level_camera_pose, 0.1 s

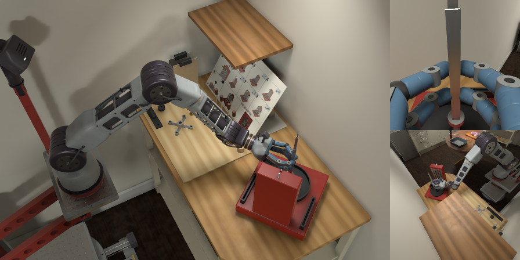R 289 1227 865, 87 16 -46, -46 -2 -89, 5, tips 18 -10 145, 18 10 146, -18 11 146, -18 -10 145. Base. Camera 1421, -4 77 64, 100 5 0
R572807466587516454454498411005t500500500i500500500m500500500r500500500 B500500500

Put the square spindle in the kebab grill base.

R572808466588516455454498411000t500528482i500458469m500458468r500540472
